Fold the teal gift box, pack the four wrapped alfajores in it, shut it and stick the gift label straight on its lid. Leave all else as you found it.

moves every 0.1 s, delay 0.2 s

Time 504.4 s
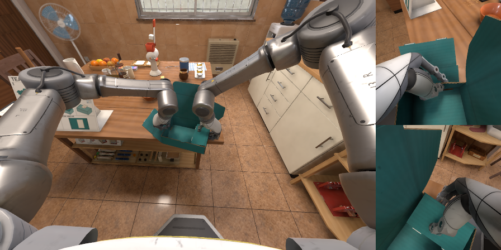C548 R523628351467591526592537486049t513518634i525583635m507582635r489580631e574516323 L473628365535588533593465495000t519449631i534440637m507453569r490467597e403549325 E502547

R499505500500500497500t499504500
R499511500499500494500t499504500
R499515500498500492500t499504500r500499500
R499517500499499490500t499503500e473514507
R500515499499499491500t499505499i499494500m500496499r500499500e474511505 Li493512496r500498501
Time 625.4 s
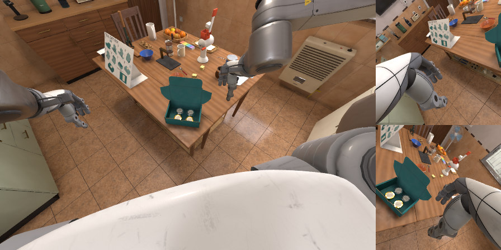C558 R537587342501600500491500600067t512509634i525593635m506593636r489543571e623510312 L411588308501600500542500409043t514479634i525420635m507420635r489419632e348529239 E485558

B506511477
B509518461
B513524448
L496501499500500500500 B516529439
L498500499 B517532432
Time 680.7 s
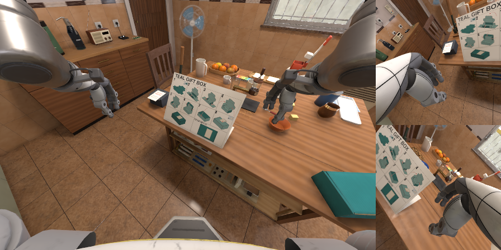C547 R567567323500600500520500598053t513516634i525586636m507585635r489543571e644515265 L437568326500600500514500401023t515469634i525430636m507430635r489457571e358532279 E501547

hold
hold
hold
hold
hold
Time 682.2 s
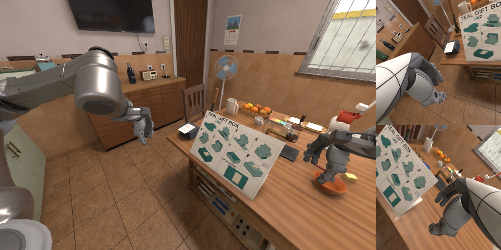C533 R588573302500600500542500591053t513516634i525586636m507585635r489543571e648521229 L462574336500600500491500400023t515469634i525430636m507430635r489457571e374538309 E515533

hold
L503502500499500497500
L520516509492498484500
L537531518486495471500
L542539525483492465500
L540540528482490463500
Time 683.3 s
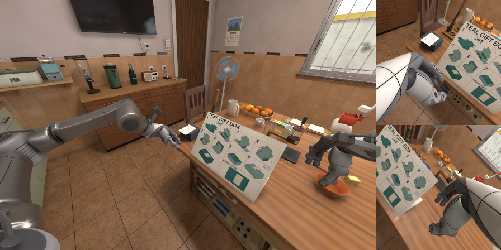C533 R588573302500600500542500591053t513516634i525586636m507585635r489543571e649521228 L488597356573565479508461408023t515469634i525430636m507430635r489457571e373567311 E515532

L498530549479466477500
L495530548479466478500
L492530546480468480500
L490531545481469481500
L488531544481470481500
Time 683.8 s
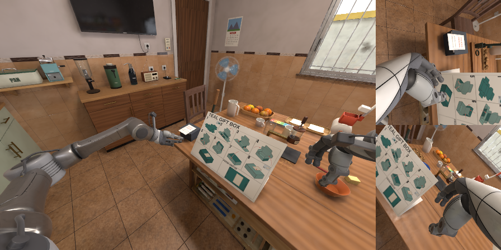C533 R588573302500600500542500591053t513516634i525586636m507585635r489543571e648521228 L489612383596524513528422444023t515469634i525430636m507430635r489457571e379588310 E515532

L486531543482470481500
L485532542482471482500
L485531543482471482500
L487528540483473483500
L492517524489483489500
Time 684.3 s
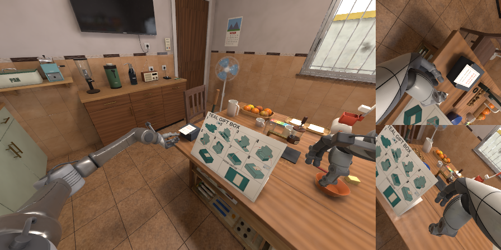C533 R588573302500600500542500591053t513516634i525586636m507585635r489543571e648521228 L481628409582505557514402488023t515469634i525430636m507430635r489457571e389603310 E515532

L497506508496493497500
hold
hold
hold
hold
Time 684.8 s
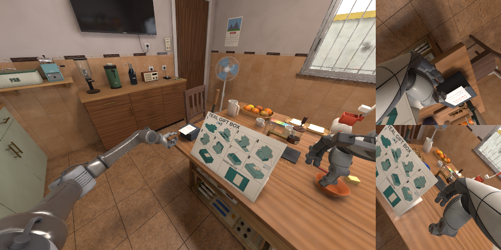C533 R588573302500600500542500591053t513516634i525586636m507585635r489543571e648521228 L478634419569504572503400503023t515469634i525430636m507430635r489457571e396608313 E515532

L500499500
L500499501
L500499501
hold
hold
L507499507
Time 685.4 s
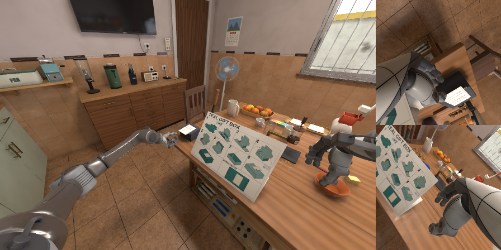C533 R588573302500600500542500591053t513516634i525586636m507585635r489543571e648521228 L478634419569504572503400503023t515469634i525430636m507430635r489457571e396608313 E515532

L514500514500501499500
L517500516
L515500514
L513500511
L510499509501500500500
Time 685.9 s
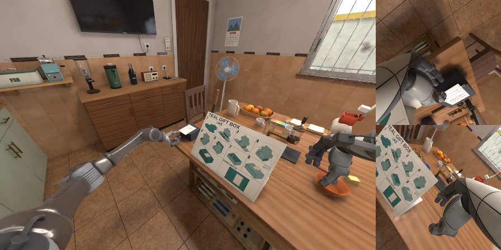C533 R588573302500600500542500591053t513516634i525586636m507585635r489543571e648521228 L482635424570503571502400503023t515469634i525430636m507430635r489457571e403608317 E515532

L509499508
L508498508
L505499504
hold
L499498499
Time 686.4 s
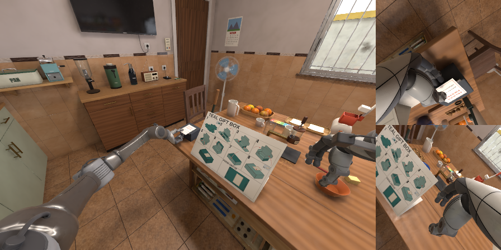C533 R588573302500600500542500591053t513516634i525586636m507585635r489543571e648521228 L488635430570503571502400502023t515469634i525430636m507430635r489457571e410607321 E515532

hold
hold
hold
Lt501495500i500504500m500504500
Lt501494500i500506500m500505500
Lt501494500i500506500m500505500
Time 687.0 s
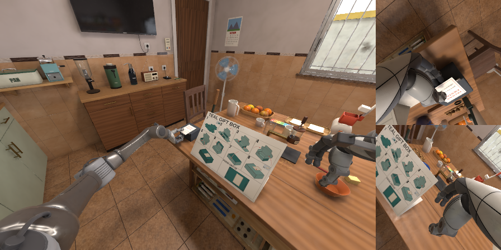C533 R588573302500600500542500591053t513516634i525586636m507585635r489543571e648521228 L489635430570503571502400502023t515469634i525430636m507430635r489457571e410607322 E515532

Lt501495500i500506500m500506500
Lt501495500i500506500m500505500
Lt501495500i500506500m500506500
Lt501495500i500507500m500506500
Lt501495500m500506500
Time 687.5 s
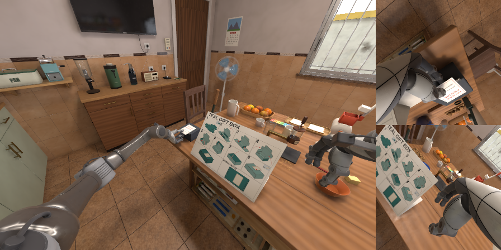C533 R588573302500600500542500591053t513516634i525586636m507585635r489543571e648521228 L489635430570503571502400502006t517461635i526439636m507438636r489457571e410607322 E515532

Lt500497499i499504499m500502499
Lt501490496i498506497m499503497r500500498
Lt502483493i498508496m499506496r500500497
Lt502481493i499506497r500500497
L500499499t502480493i498506497m500505498r500500497
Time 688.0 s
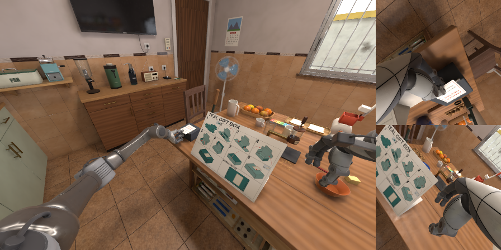C533 R588573302500600500542500591053t513516634i525586636m507585635r489543571e648521227 L489635430570503571502400502000t517458635i525446636m506445634r489456570e410607322 E515532

Lt502480493i498506497r500500497
Lt502481493r500500497
Lt502482493m499506497r500500497
Lt502482493r500499497
Lt502481493r500499497
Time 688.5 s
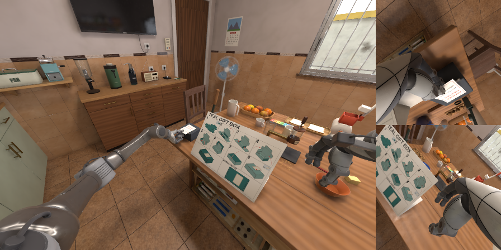C533 R588573302500600500542500591053t513516634i525586636m507585635r489543571e648521228 L489635431570503571502400502000t517457635i525446635m507445634r489456566e411607322 E515532

Lt501481493
Lt501481493r500499498
Lt501481493
Lt501481493r500498499
Lt501481493
L500496499t501481493
L500492499t501481493
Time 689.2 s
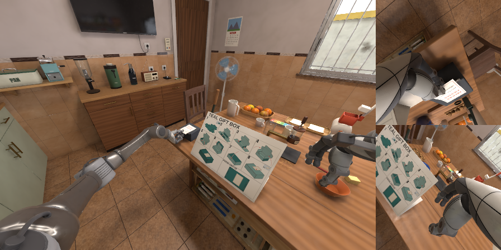C533 R588573302500600500542500591053t513516634i525586636m507585635r489543571e648521228 L489635431570503571502400502000t517457635i525446635m506445634r489454560e411607322 E515532

L499487499t501481493i499506497
L498484498t501481493
L497480496t501481493i499505498
L495475494t501481493
L493469492t501481493
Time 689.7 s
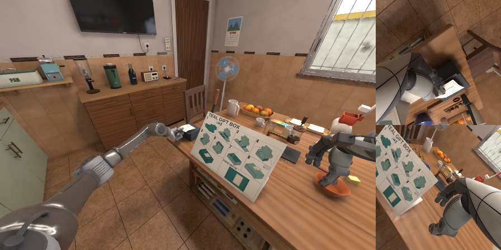C533 R588573302500600500542500591053t513516634i525586636m507585635r489543571e648521227 L488630430570503571502400502000t517458635i526447635m506445634r489453560e409605322 E515532

L492466491t501481493
L494472493t500481493
L497485497t500481493
Lt500481493
L500499499t500481493
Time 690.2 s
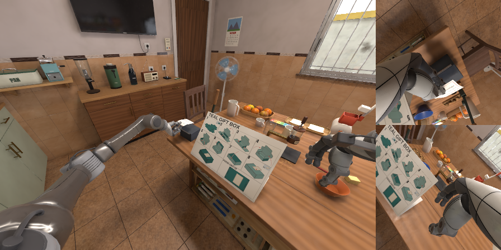C533 R588573302500600500542500591053t513516634i525586636m507585635r489543571e648521228 L485615427570503571502400502000t517458635i526447635m506445634r489453560e402598323 E515532

Lt500481493
L500488492t500481493e498498500
L500468479t500481493e489490499
L499454470t500481493e482483498
L497452467500499500500t500481493
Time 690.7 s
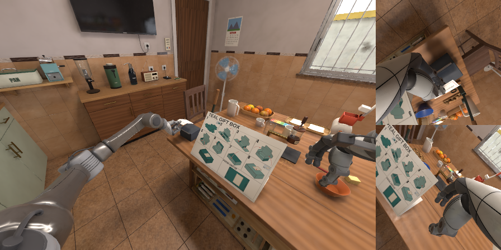C533 R588573302500600500542500591053t513516634i525586636m507585635r489543571e648521227 L485612425570503571502400502000t517458635i526447635m506445634r489453560e401598322 E515532

L491457467499497500500t500481492
L482464467499494500500t500481492
L473471466499491500500t500481492
L465477464499488501500t500481493i499504498
L459481464499486501500t500481493
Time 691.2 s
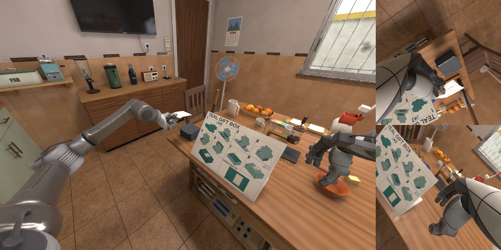C533 R588573302500600500542500591053t513516634i525586636m507585635r489543571e648521228 L479590408564503576502400503000t517458634i526447635m506445634r489453560e388587319 E515532

L457483464499486500500t500481493
L457484465499485500500t500480493
L457485465498485501500t500480493
L456485465498485501500t499481492
L456484465498484501500t499481492e475471468
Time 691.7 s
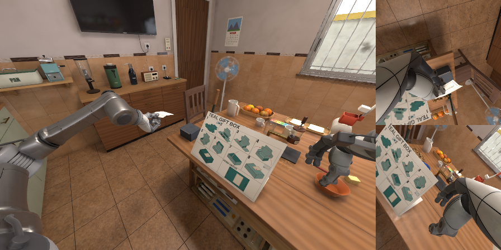C533 R588573302500600500542500591053t513516634i525586636m507585635r489543571e649521228 L457580389542505590502400505000t517458635i526447635m506445634r489453560e371575305 E515532

L456484464499484500500t499481492
L456484465499484500500t499481493
L466488472499487501500t499481493
L484494486t499481493
Lt499480492
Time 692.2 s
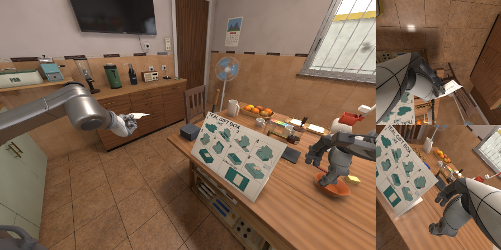C533 R588573302500600500542500591053t513516634i525586636m507585635r489543571e649521228 L433573371516508598501400508000t517458634i526447635m506445634r489453560e357557285 E515532

L499499501t499480492
Lt499480492
Lt499480493 B499499500
Lt499480493 B497495500
Lt499480492 B494490500
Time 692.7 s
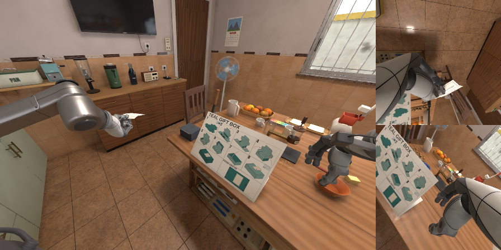C533 R588573302500600500542500591053t513516634i525586636m507585635r489543571e649521228 L430572370513508599501400508000t517458634i526447635m506445634r489453560e355553281 E515532

L502498497500500500500t499480492 B491484500
L502498497t499480492 B488478499
Lt499481492 B484473499
Lt499480492 B481468499
Lt499480492 B479463499
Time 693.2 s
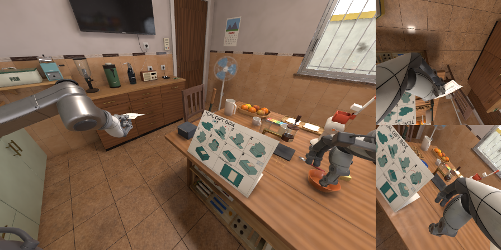C533 R588573302500600500542500591053t513516634i525586636m507585635r489543571e648521229 L430572369513509599501400509000t517458635i526447635m506445634r489453560e355552282 E515532

Lt499480492 B476459499
Lt499480492i499503498 B473455499
Lt499480492 B471451499
Lt498480492 B469447499
Lt498480492 B468444499
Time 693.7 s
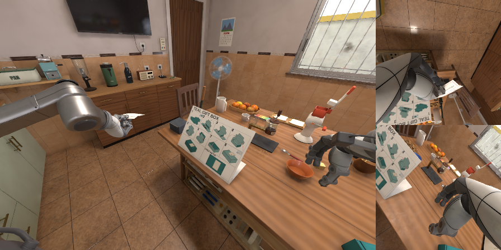C533 R588573302500600500542500591053t513516634i525586636m507585635r489543571e647521230 L430572369513509599501400508000t517458634i526447635m506445634r489453560e353553283 E515532

Lt498480492 B466441498
Lt498480492 B465440498
Lt498480492 B464438498
Lt498480492 B464437499
Lt498480492 B463436499
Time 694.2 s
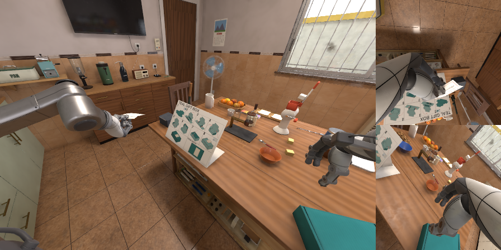C533 R588573302500600500542500591053t513516634i525586636m507585635r489543571e649521228 L430572370513509599501400509000t517458634i526447635m506445634r489453560e355553281 E515532

Lt498480492 B462436498
Lt498480492 B463437498
Lt498480492 B464437499
Lt498480492 B464438499
Lt498480492 B465441498
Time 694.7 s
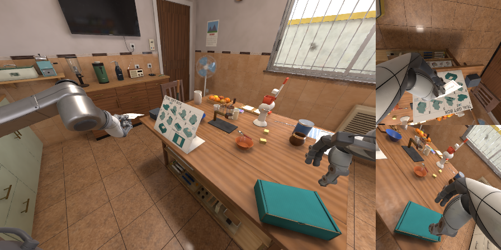C533 R588573302500600500542500591053t513516634i525586636m507585635r489543571e646521231 L430572370513508599501400508000t517458634i526447635m506445634r489453560e352553285 E515532

Lt498480492 B467443498
Lt498480492 B469446499
L499500500t498480492 B470448499
Lt498480492 B472453499
Lt498480492 B474456499
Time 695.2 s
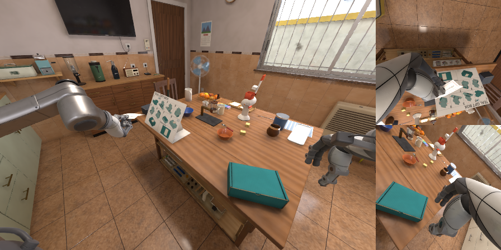C533 R588573302500600500542500591053t513516634i525586636m507585635r489543571e646521231 L430572370513508599501400508000t517458634i526447635m506445634r489453560e353553284 E515532

Lt498480492 B477461499
Lt498480492 B480465499
Lt497480492 B483470499
Lt497480492 B486475499
Lt497480492 B489481499
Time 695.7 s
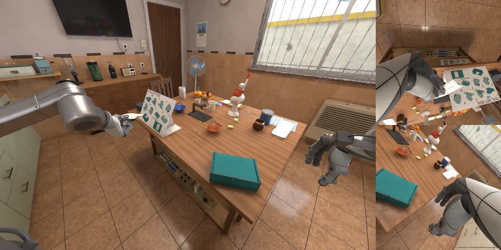C532 R588573302500600500542500591053t513516634i525586636m507585635r489543571e648521229 L430572370513508599501400508000t517458634i526447635m506445634r489453560e355553282 E515532

Lt497480492 B492487500
Lt497480492 B495492500
Lt497480492
Lt497480492
Lt497480492
